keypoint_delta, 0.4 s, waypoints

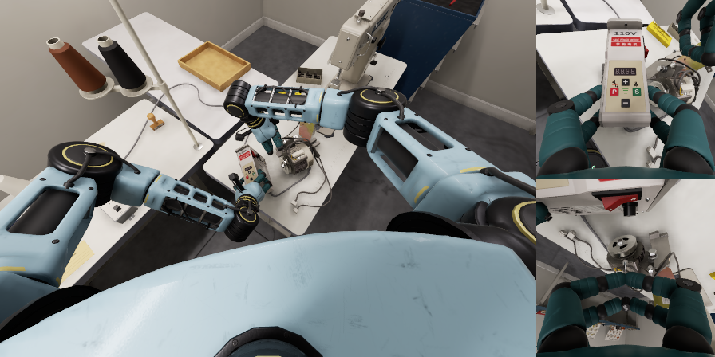R 32 540 385, 47 88 1, -20 9 97, 0, tips 19 -6 108, 19 6 108, -19 11 108, -19 -11 108. L -47 586 270, 8 60 80, 87 -43 24, 49, tips 18 31 131, 19 -33 131, -19 -33 131, -19 31 131. Base. Head -12 65. Camera 715, 0 90 43, 100 0 0

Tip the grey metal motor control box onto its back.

R491531497499501500499501500t500507495i500487486m500486488r500514488 L495507493490499501517489509t500477493i500535488m500535488r500466488 B500500500
